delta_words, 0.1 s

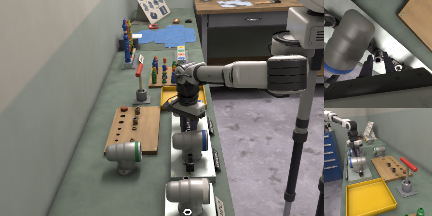R 60 668 1082, 0 100 1, -75 -1 66, 28. Base. Camera 746, -2 46 89, 100 5 0

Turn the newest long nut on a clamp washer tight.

R right 0 ccw 24 close 28 B500500500
